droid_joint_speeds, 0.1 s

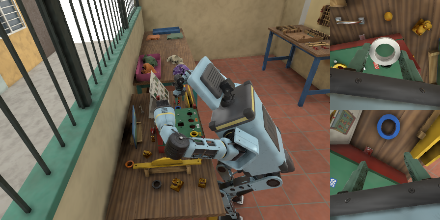R joints 133 59 -92 98 -84 94 65, 534 -348 116, 0 1 -100, -43 -90 -1, 71. L joints 152 35 -100 102 -68 93 -29, 496 163 211, 0 3 -100, 100 -7 0, 57. Torso joints 293. Base. Camera 140 1036 1065, 30 -76 -58, -95 -31 -8

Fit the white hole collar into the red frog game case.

[0.00, 0.00, 0.00, 0.00, 0.00, 0.00, 0.00, 0.35, 0.00, 0.03, 0.00, 0.02, 0.00, 0.00, 0.00, 0.57, 0.000, 0.000, 0.000, 0.00]
